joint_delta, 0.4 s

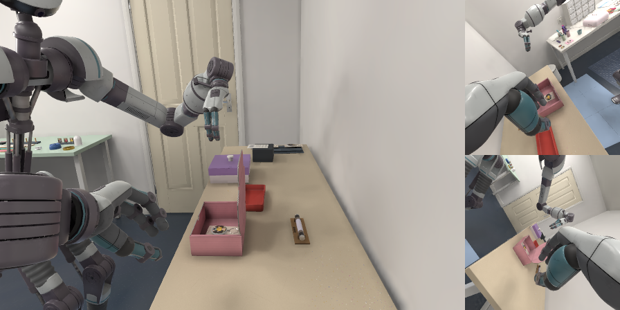R joints 61 66 -42 84 136 -77 -117, 672 -395 1015, 37 48 -80, -38 86 34, 32, tips 21 32 153, 30 84 155, 6 84 154. L joints 55 43 -19 114 86 -96 -35, 594 217 1059, 0 1 -100, -15 99 1, 32, tips 21 -32 153, 30 -84 155, 6 -84 154. Torso joints 506. Base. Camera 931 -795 1295, -25 92 -29, 97 24 -6

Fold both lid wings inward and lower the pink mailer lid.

R594447424479485433443500t500500500i500500500m500500500 L498500500500500501499501t500500500i500501500m500501500 B500500500
